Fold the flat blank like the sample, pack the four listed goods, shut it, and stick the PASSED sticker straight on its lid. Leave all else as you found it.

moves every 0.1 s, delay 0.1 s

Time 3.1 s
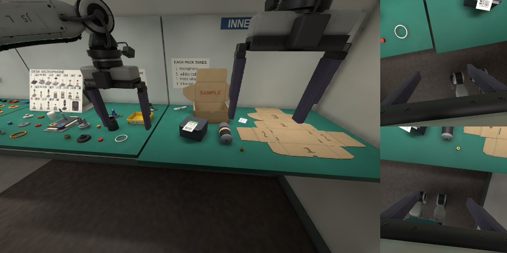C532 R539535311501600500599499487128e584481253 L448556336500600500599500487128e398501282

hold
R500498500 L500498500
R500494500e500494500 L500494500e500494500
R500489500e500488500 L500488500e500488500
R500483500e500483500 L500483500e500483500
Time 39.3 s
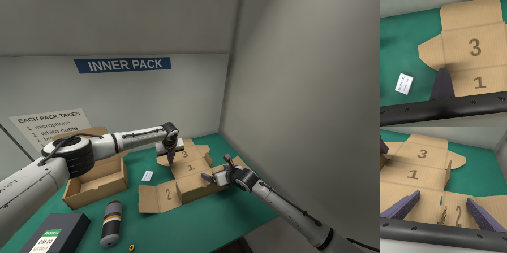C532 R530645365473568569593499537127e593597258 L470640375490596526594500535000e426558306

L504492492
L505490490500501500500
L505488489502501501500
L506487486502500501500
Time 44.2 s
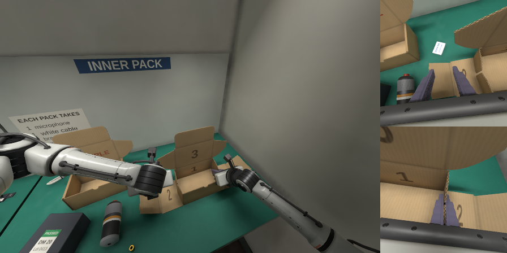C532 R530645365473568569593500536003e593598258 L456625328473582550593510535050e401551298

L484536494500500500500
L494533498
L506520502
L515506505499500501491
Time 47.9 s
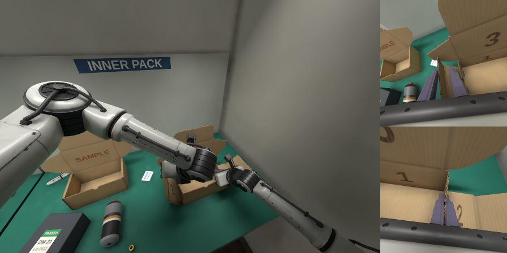C532 R530645365473567569593500536003e593597258 L472607335462572557591521535030e426525305

L452501492508500491500e442496484
L460516494507500493500
L475533500507500495500
L491539508508499494526e488538503
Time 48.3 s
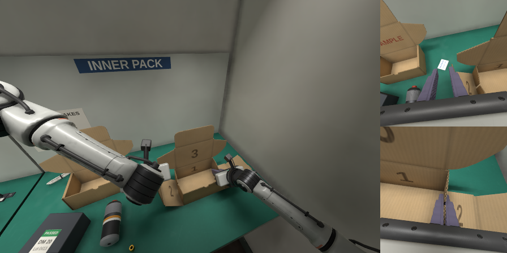C532 R530645365473567569593500536002e594597258 L453610332473569567594503535030e407529300

L506530516511499488500e484546499
Re499501500 L515522517513499483500e482547493
L518520513513499481500e485547491
L520516510513499480500e487546488
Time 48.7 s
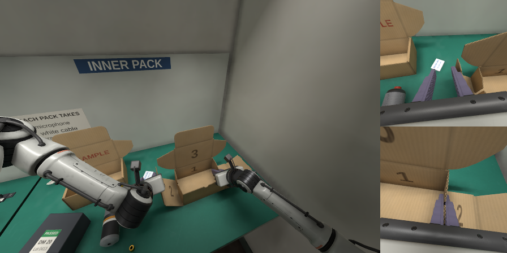C532 R530645364473567569593500536002e594597257 L455622337482562576592482536052e402544299

L521512508512499479500e487543485
L523507509511499479500e491538485
L526503510509500481500e496534486
L529500512506501486500e505526493
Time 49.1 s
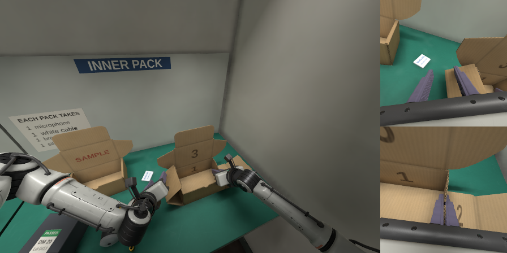C532 R530645365473567569593500537003e594597257 L464628341498550587580449532056e398564293

L532498513502501495500
L534496513498501505500
L534497513495500514500
L527501511493500518500e545495520
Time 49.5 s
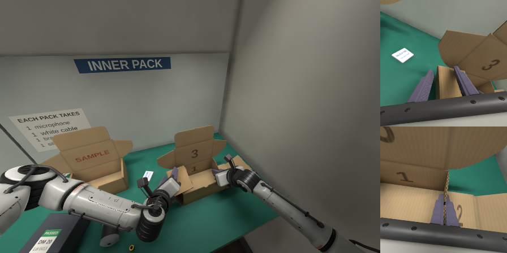C532 R530645365473567569593500536003e594597257 L479627347501547588577443530056e411571297

L514509505493501518500e534495513
L503514501494501516497e523498507
L500515500495500512500
L500512501495500510496
